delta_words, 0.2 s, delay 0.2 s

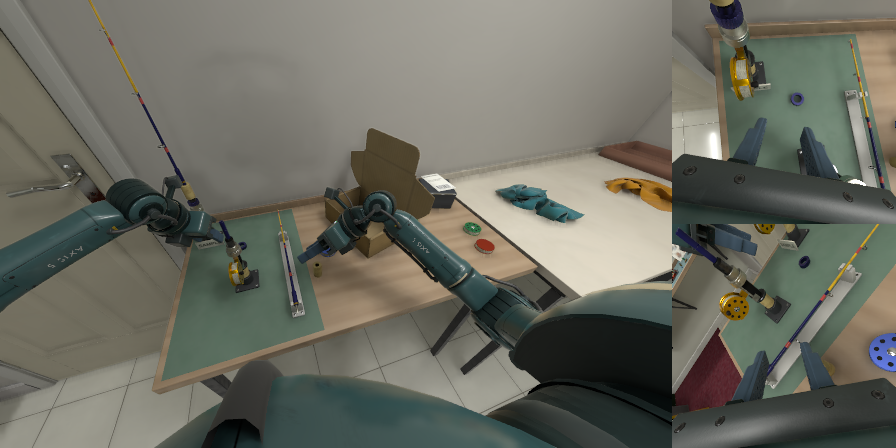R -68 411 360, -76 65 -5, 28 40 88, 42. L -323 400 404, 2 87 48, 100 0 -4, 44. Base. Head -17 41. Camera 518, 0 66 75, 100 0 0

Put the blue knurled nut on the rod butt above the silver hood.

R right 39 down 23 away 11 tipaway 18 cw 2 tipright 13 L right 26 down 44 away 54 tipnear 4 B500500500
